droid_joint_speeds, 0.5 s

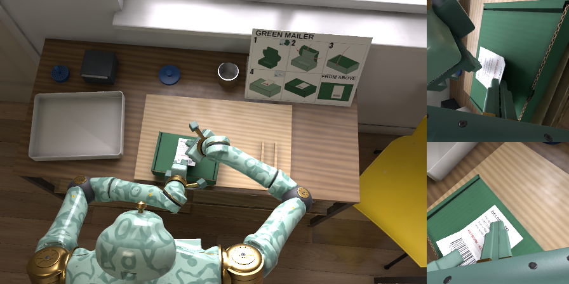R joints 60 41 -66 109 76 -71 28, 518 -88 107, 36 47 -81, 80 -60 0, 0. L joints 62 6 -90 110 47 -121 36, 444 -69 110, 73 -12 -68, -67 12 -74, 0. Torso joints 293. Base. Camera 48 -162 1516, 32 -1 -95, -1 -100 0

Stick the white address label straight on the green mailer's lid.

[-0.04, -0.03, -0.01, -0.06, -0.05, 0.05, -0.04, 1.00, 0.00, 0.00, 0.00, 0.00, 0.00, 0.01, 0.00, 1.00, 0.000, 0.000, 0.000, 0.000]
